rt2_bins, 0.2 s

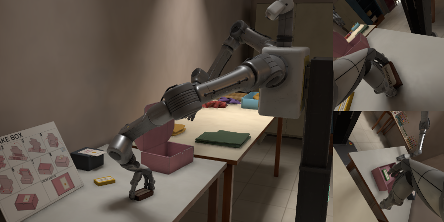R 541 -231 990, 27 9 -96, -36 93 -1, 90, tips 10 -2 134, 25 105 136, 7 104 135, -12 105 132. L 506 406 796, 0 0 -100, 28 96 0, 81, tips 11 -3 134, 25 -99 136, 7 -100 135, -11 -100 131. Base. Camera -173 1750 1429, 39 -90 -19, -92 -40 2

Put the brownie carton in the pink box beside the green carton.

0 128 128 128 128 128 128 32 128 128 128 128 128 128 128 128 128 128 128 128 128 128 141 128 128 128 93 128 128 127 127 129 128 128 128 128 128 128 128 128 128 128
